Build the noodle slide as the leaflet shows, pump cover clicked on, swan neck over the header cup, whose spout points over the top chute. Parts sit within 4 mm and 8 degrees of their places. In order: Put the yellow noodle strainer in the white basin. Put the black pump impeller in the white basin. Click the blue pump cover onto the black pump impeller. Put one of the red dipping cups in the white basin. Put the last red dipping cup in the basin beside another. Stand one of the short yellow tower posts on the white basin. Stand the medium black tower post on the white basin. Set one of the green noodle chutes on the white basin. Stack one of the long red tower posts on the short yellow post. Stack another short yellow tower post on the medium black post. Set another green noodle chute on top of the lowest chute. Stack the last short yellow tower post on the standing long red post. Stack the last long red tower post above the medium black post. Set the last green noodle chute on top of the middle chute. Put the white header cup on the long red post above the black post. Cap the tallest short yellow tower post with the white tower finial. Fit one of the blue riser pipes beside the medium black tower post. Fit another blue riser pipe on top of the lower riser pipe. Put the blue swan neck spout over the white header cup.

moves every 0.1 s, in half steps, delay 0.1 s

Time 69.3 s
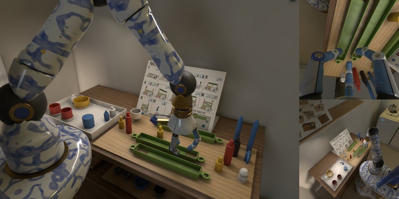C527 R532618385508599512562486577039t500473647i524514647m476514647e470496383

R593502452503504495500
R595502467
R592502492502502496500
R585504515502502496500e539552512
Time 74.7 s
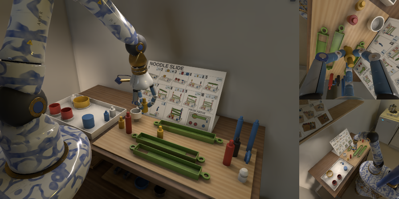C527 R493600434510599512559484579022t500481646i516509646m483509646e438484391

R409502565501498503500
R409504565499498502500
R408504567499496502500
R408502567
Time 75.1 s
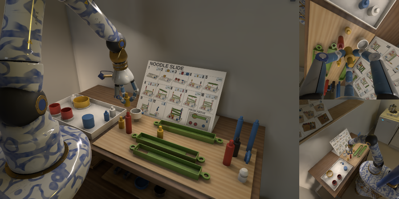C527 R474601448509599512558485580022t500481646i517509646m483509646e429485394

R408502567501498503500
R408502567499496502500
R408502567
R409504565
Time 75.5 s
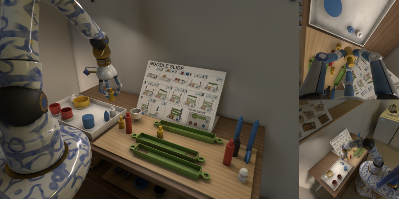C527 R451601465508599511556486582022t500481646i517509646m484509646e419488401

R409504565502498501500e455522530
R409502565501496503500e454526532
R408502567e458528532
R408502567502498501500
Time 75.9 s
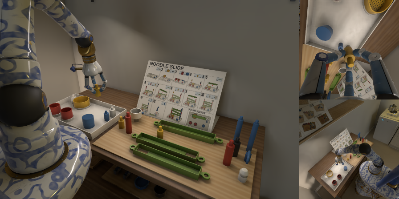C527 R434602477508599511555487583022t500481646i517509646m484509646e412492406

R408502567500496500500
R409502565
R411504566i481490490m518489490
R411504566502496501500
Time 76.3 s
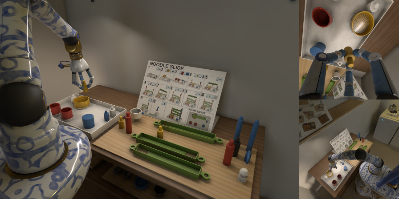C527 R414602492508599510553487584022t500481646i517509646m484509646e403500413

R412508564
R415516561501498503500
R425532555501498503500
R439548547
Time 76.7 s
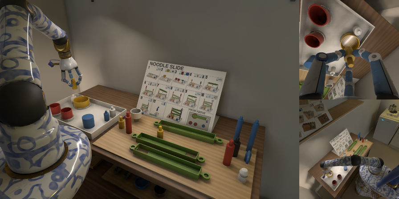C527 R393606507507599510551488585022t500481646i516509646m483509646e394516424

R462552529502498501500
R484548514
R497528505
hold
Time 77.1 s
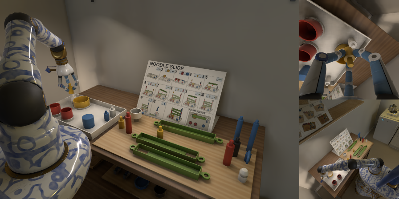C527 R388616511507599510551488585022t500481646i516509646m483509646e392524429

R500500500
hold
hold
R501500512502500501500
R500500521
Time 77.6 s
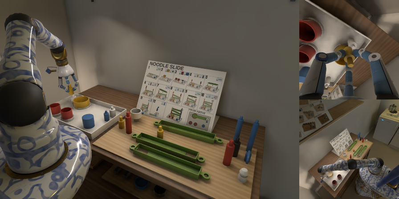C527 R388616512506599511551487585022t500481646i516509646m483509646e392526429

R499504522503500499500
R500506518
R501506512
R502510505
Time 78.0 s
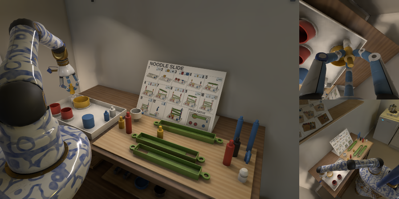C527 R388617516507599512551486585022t500481646i516509646m483509646e393530432

R502510501
R500512500
R500516500
R500518500
